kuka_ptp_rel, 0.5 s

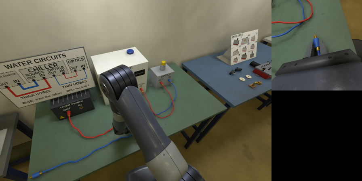R joints -33 61 106 -71 50 -16, 420 41 16, 30 -67 -68, -91 -41 0, 20. Torso joints 595. Base. Camera 21 146 772, 69 -8 -72, -11 -99 0

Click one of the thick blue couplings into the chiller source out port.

PTP_REL {A1 0.09, A2 -3.91, A3 1.53, A4 1.75, A5 0.80, A6 -2.90}
GRIP(0.2)
